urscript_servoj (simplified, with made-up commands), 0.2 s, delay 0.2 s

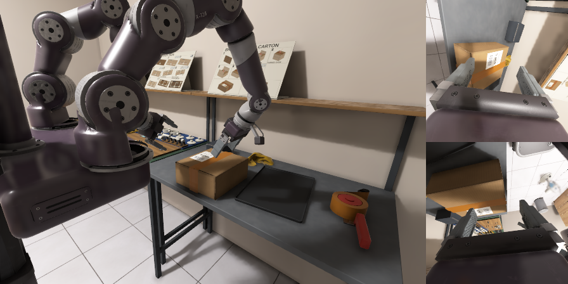R joints 13 34 17 97 -137 -49 42, 453 -161 212, -1 53 -85, -100 -2 1, 94. L joints -35 17 36 135 34 -60 -84, 394 83 223, 79 2 -61, 61 1 79, 94. Torso joints 791. Base. Camera -106 -561 456, 74 60 -30, 63 -77 2
right: servoj([0.2258, 0.5977, 0.3051, 1.6987, -2.3867, -0.8529, 0.7320])
right: rq_move(1)
left: servoj([-0.6183, 0.3027, 0.6301, 2.3555, 0.5894, -1.0395, -1.4715])
left: rq_move(1)
set_torso([0.791])
set_base([0.000, 0.000, 0.0000])

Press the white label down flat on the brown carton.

halt
